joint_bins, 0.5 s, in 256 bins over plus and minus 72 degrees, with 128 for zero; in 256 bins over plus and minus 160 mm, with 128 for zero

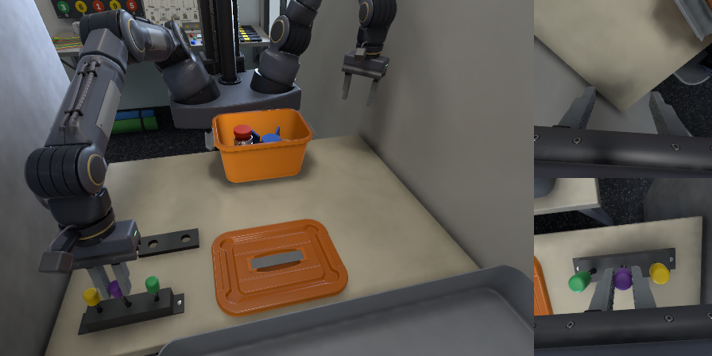R joints 11 69 -11 33 -8 62 -6, 709 -370 103, 20 -2 -98, -12 -99 0, 20. L joints 13 10 3 118 -26 51 -48, 360 301 207, 0 0 -100, -81 -59 0, 65. Torso joints 526. Base. Camera 1025 -209 557, -72 25 -64, 32 95 1

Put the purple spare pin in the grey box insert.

117 105 128 162 125 120 127 0 128 128 128 128 128 128 128 151 128 128 128 128
